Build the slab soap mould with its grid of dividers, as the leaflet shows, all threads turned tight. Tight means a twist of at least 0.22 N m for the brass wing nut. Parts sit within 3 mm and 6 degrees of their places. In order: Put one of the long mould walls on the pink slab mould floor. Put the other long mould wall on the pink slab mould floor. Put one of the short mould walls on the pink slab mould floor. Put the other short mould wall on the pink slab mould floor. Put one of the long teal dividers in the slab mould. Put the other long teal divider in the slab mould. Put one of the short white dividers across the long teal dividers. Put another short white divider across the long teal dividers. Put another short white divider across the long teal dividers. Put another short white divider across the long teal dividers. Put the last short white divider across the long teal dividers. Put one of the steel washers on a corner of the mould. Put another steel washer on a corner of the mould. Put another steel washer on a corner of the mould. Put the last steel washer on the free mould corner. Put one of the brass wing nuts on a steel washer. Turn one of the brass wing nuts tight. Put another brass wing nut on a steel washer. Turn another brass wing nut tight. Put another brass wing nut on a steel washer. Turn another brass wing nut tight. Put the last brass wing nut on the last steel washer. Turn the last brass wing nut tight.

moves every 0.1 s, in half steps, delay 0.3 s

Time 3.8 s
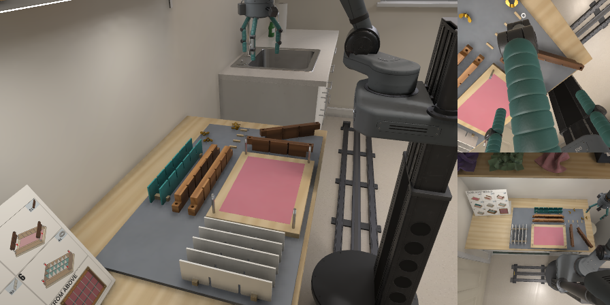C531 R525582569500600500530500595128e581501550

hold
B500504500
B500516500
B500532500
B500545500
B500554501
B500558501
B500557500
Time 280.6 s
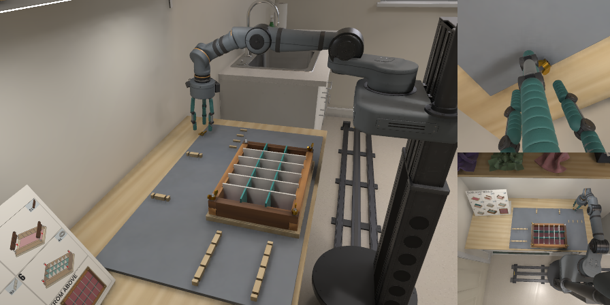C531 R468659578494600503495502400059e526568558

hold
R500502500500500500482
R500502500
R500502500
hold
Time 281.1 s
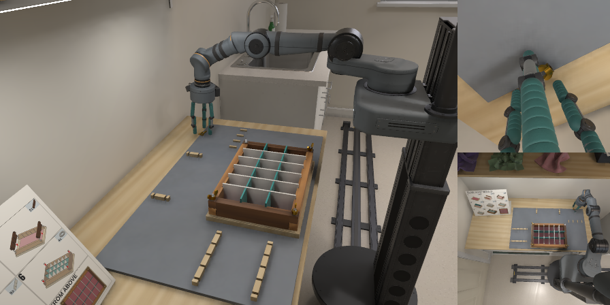C531 R468661578494600503495503400059e526569558

R498502501
hold
hold
hold
R499500498498498501500
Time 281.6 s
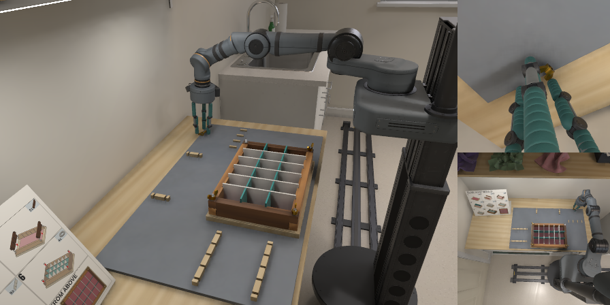C531 R468661578494600503495503400041e526569558

R504486484495490504500
R510472470493476504500
R517474458488458508500e529458515
R518488447482446511500e537476519
R516496448482440516500e537484521
R515498450480438518500e531486520
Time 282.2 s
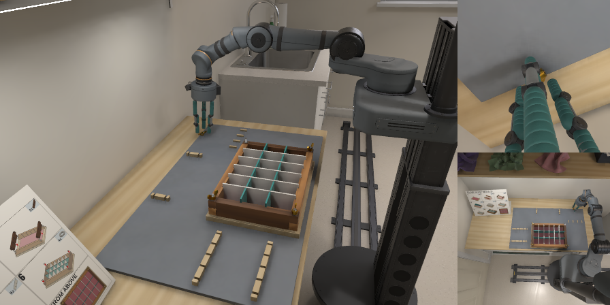C531 R470657572491599496513497401041e530562560

R513496452481438522500e531494522
R514496454484440523500e529506521
R513494459485442527500e529508521
R513496459485442529500e531516520
R509494460487442533500
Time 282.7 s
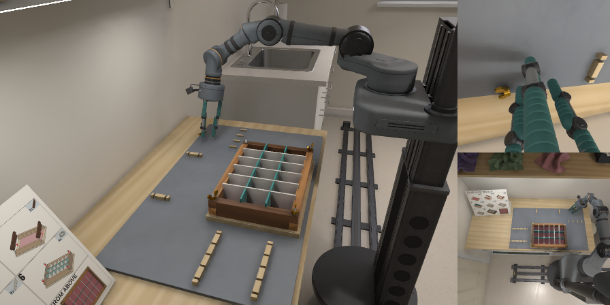C531 R474656559482595474565491424041e538559565

R511496459487444535500
R512498461488446537500
R510496462488448539500
R512494461489450541500
R512494461490450545500
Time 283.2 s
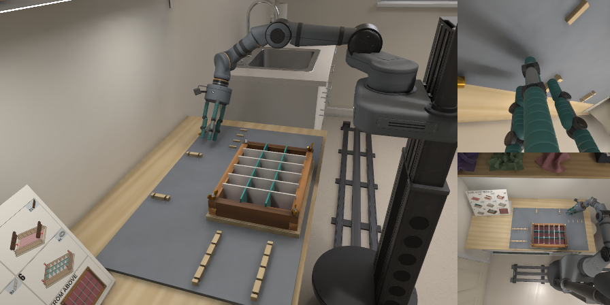C531 R477655548475584452594510468041e546564569

R512494461492454546500
R512496461493456550500
R513496459494458552500
R514494461494460552500
R513494459494462554500e530560498
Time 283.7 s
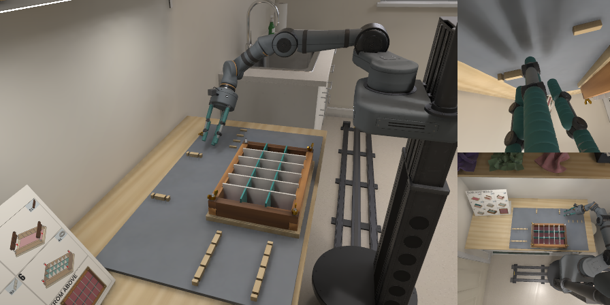C531 R480653537469568434587548508041e553574571

R515494456493464556500e532564495
R517494451496466557500e529560492
R517494449496470557500
R517494451496476551500
R515494456498482542500
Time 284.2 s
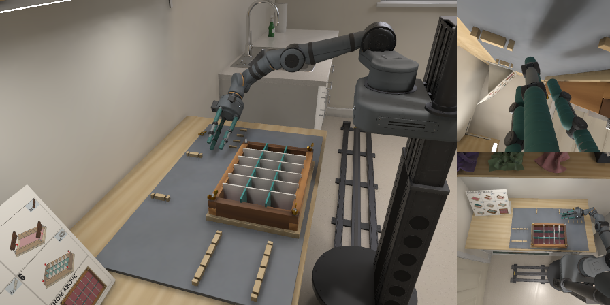C531 R484652526465548419546584529041e560588570

R510512470499490525500
R504524486499496511500
R501520496499498502500
hold
R500500500
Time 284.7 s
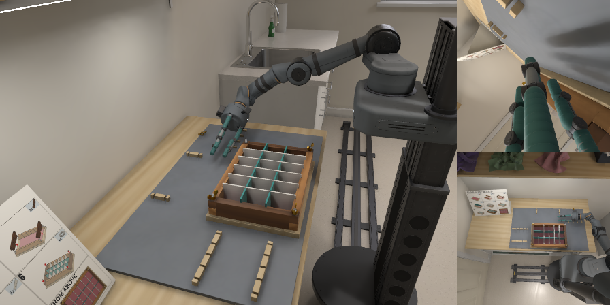C531 R488653516464535414513594532041e564599567

hold
R499498504501502498500
R493488521501506483500
R486476539500514465518
R481484557502526443500
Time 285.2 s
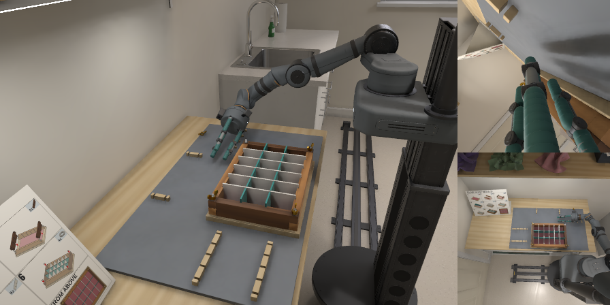C531 R488654516464535414514594532041e564599567

R480498568506538426500
R479504566506546419500
R478504562507552421500
R482506559508558425500
R483504557509562429500
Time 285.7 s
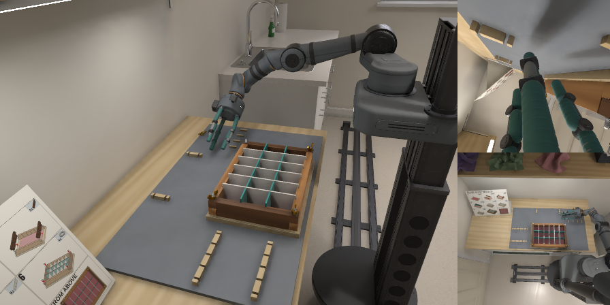C531 R483651531466556425568570522059e557581572

R482504555510566435500
R482504555513570438500e466452483
R482504555515574442500
R482504555516576448500
R483504557518580453500
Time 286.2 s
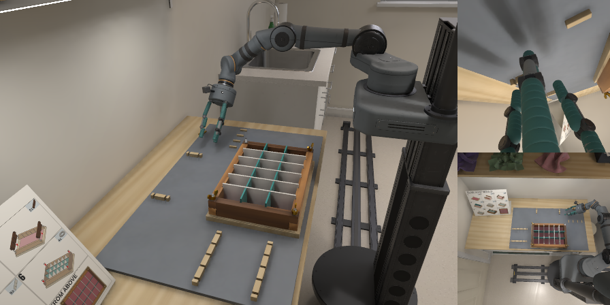C531 R478652547473581448595514474059e548564570

R483504557519582457500
R482502561521584463500
R479502564524584468500e460504470
R478502562524578476500
R482502559522568483500
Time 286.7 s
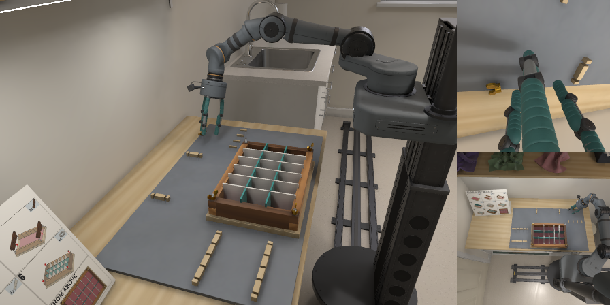C531 R473653562484596478552489415059e537556564

R486502552518552489500
R488502539512536492500
R492502523507518496500
R498502507504506499500
hold
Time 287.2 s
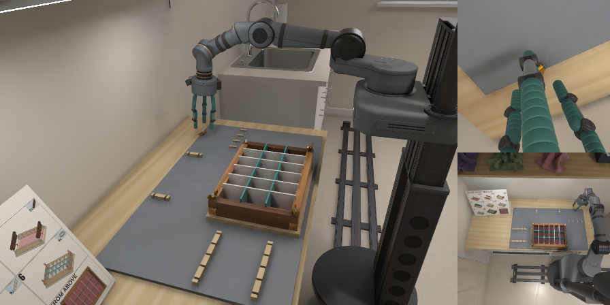C531 R469653577493600501498500400059e528562559

hold
R496522501
R494542500
R496538499
R496520501
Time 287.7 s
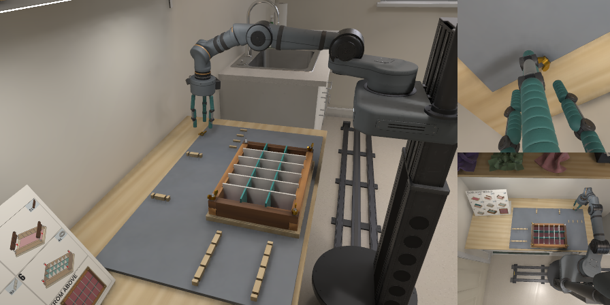C531 R468655578493600503495502400059e527564559

R501510502
R501506502
hold
R498502501500500500482
hold
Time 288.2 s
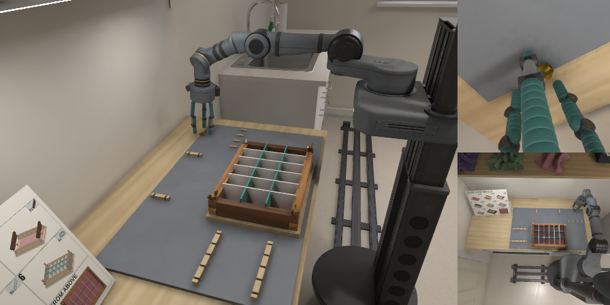C531 R468661578494600502495502400059e526569558

R500502500
hold
hold
hold
hold
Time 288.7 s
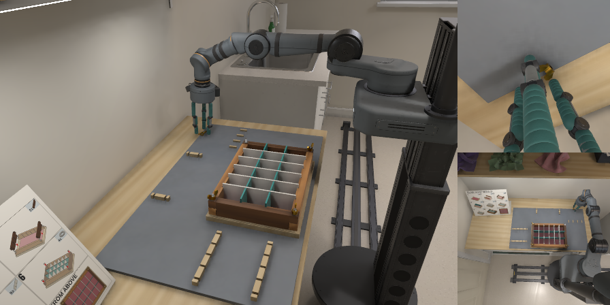C531 R468661578494600502495502400041e526570558

hold
R499500496500498500500
R504486484497488503500
R510472470493476504500
R517474458488460508500
R518488447482446511500
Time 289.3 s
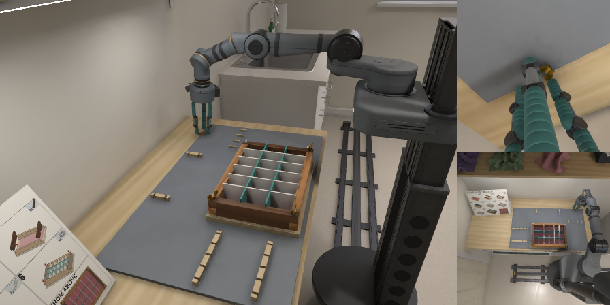C531 R468660576493600501499501400041e527567559

R516496446482440516500e537486521
R515496450480438518500e536494523
R516496454481438522500e532498524
R513494457482440526500e532502524
R513496457485440527500e529510521
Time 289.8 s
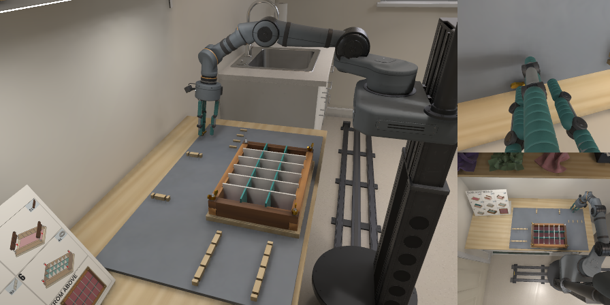C531 R472657563486597483545491411041e535559563

R513496459485442529500e527516521
R511496459486444531500e526520520
R510496462487444535500e530526518
R512498461488446537500
R510494462488448539500
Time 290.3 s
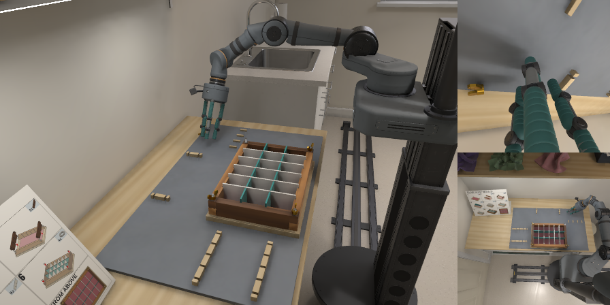C531 R476655552477589460586500450041e543561568

R512494461489450543500
R512494461492452544500
R512496461492454546500
R512496461493454548500
R514496461494456552500e528556504
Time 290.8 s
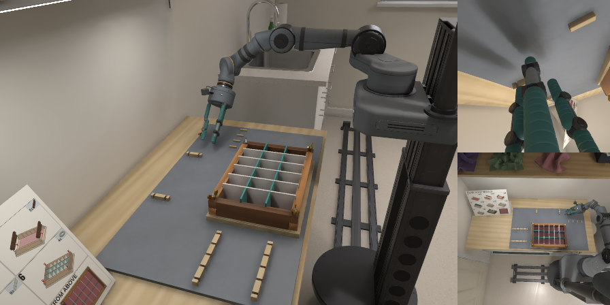C531 R479654542471575441595532493041e550569571

R513494459493460554500
R515494456493462554500
R515492456495466555500
R516494454496468557500
R517494451496470557500
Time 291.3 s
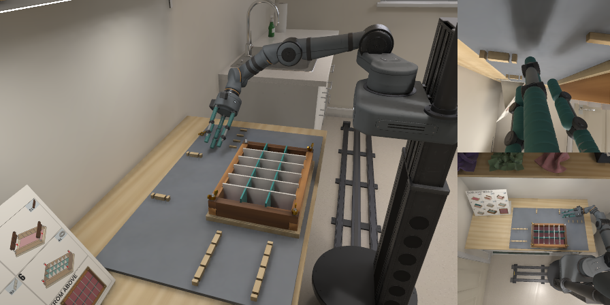C531 R483652530466556424566572523041e557583572

R517494451498476551500
R515498456497482540500
R510510470497490526500
R504522484499496511500
R501520496
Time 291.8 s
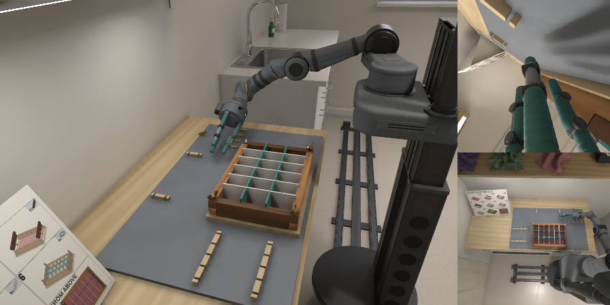C531 R487651518464537414519593532041e563595568

R500508500500500500500
hold
hold
R493486525512496507500
R482476553529490515518
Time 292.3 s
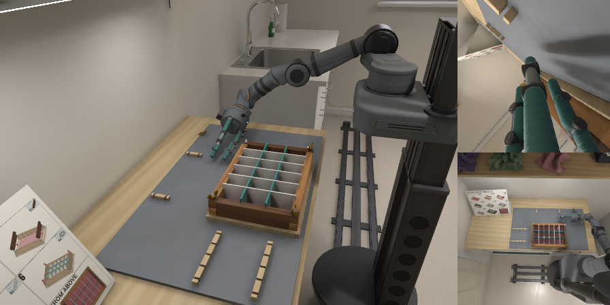C531 R488654516464534413513594532041e564598567

R474484582552480523500
R471500594570470528500
R466506599579462529500
R469508594580456525500
R472506591578450519500e453448482
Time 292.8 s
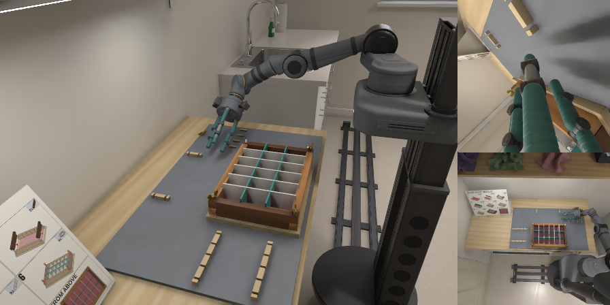C531 R483651532468557425493578563056e560588571

R474506591577444513500e445454474
R472506593575440508500e434456471
R471506594571438501500e432462465
R472504593563442495500
R472496585552452492500
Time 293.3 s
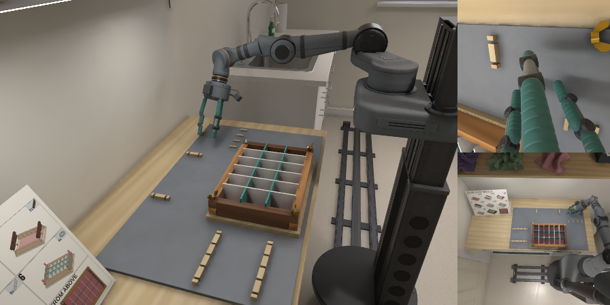C531 R475653557481592466445518582059e546574567

R480500568537466491500
R485502548523480493500
R491502526513490496500
hold
R500500500
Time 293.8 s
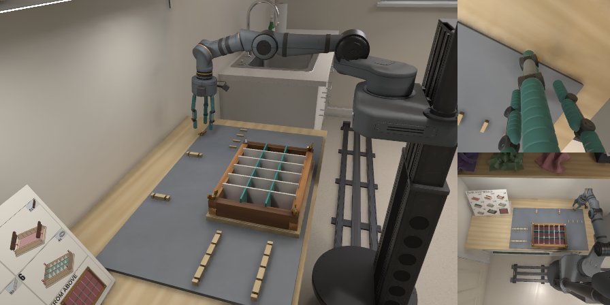C531 R469653577493600500418494556059e531571561

hold
R501504502
R498522501
R496538501
R496536501
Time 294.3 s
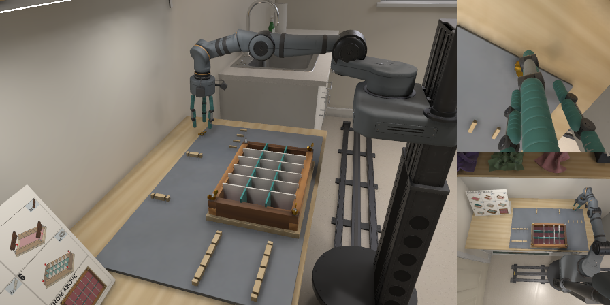C531 R468653578493600503417493555059e530571560

R496522499
R498510501
R500506500500498500500
hold
R500502500500500500482
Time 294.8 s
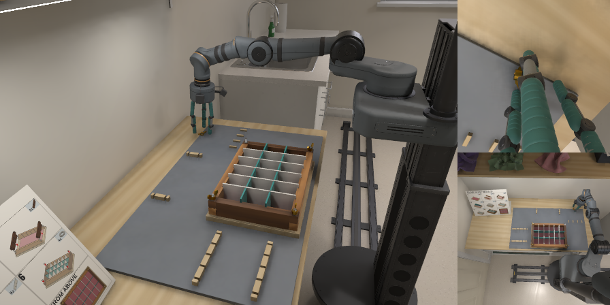C531 R468660578493600503417493555059e528576559

hold
R500502500
hold
hold
hold
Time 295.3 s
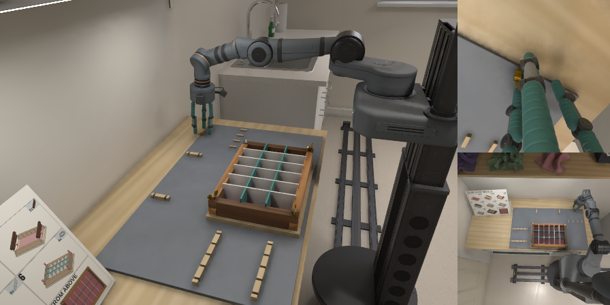C531 R468661578494600503416493554045e528576559

hold
hold
R499500498498502501500
R504486491497512503500
R507474479493524504500
R512476468485540506500e532490512
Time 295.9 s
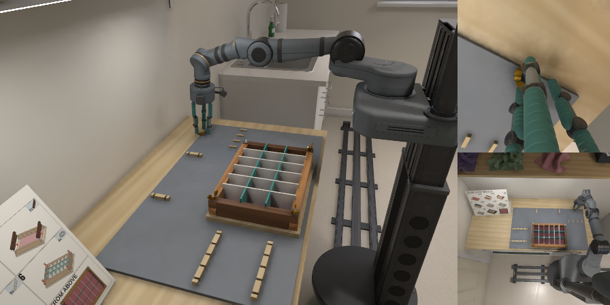C531 R468661578494600502417493555041e528576559

R513488459477554509500e544504516
R511496459475558507500e544510515
R510496464474558505500
R510498464472560504500
R511500466471560502500
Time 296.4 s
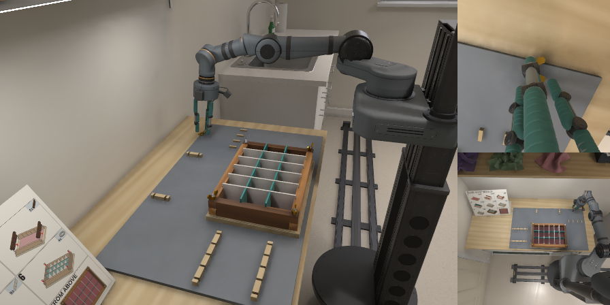C531 R470657569487599492444499583041e537575562

R508496469471558502500
R508496471469556501500
R509498473468556497500
R508498471465556495500
R506496471465554493500
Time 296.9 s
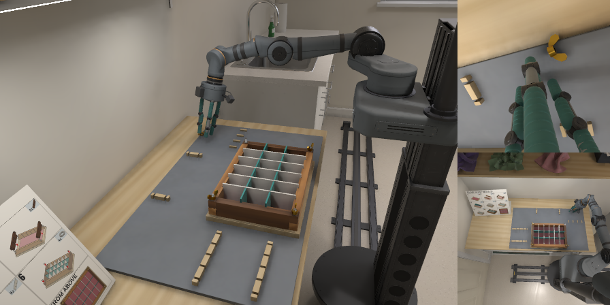C531 R473656560476594477495522597041e548578565

R509496473464554491500
R509496473464554490500
R507498473463552488500e527502507
R507496473463550486500e523500506
R507496473460548484500e524512506
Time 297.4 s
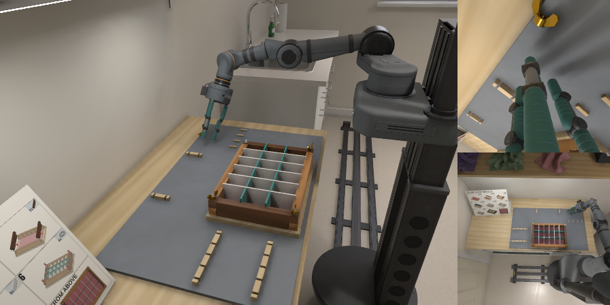C531 R475655553467587463545549575041e557582567

R507496473460546482500
R509496474460546482500
R509498473459546480500
R509496473457544479500
R509496473456540477500
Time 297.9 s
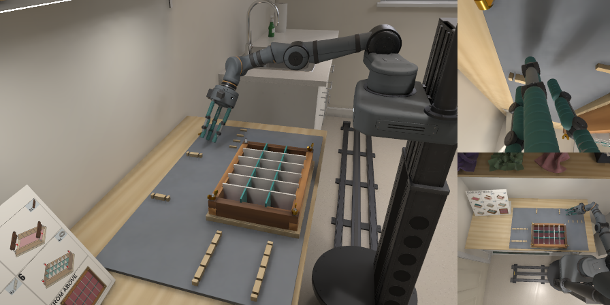C531 R477654545459576450577558525041e563584568

R507496475456540475500
R508496471456538475500
R510496470455536473500
R510496470452534472500
R508496471452534472500
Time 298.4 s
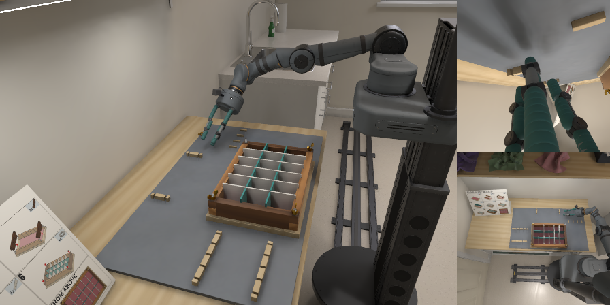C531 R479653538453563438588538472041e568587569

R510496468452530470500
R511494466451528468500
R513494465451526468500e510514493
R512494463454524469500e513512488
R513494465459520472500e509512489
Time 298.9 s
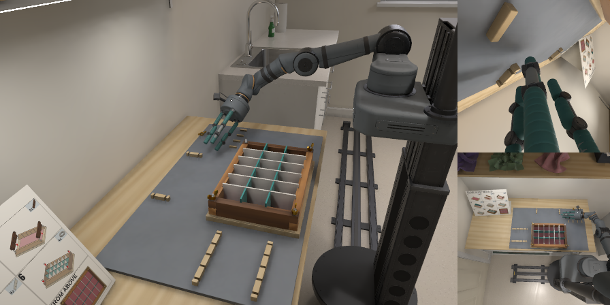C531 R482652530448547429578493438041e571589568

R510496468466514476500
R509514479479508485500
R503524489492502494500
R501518496498500499500
hold
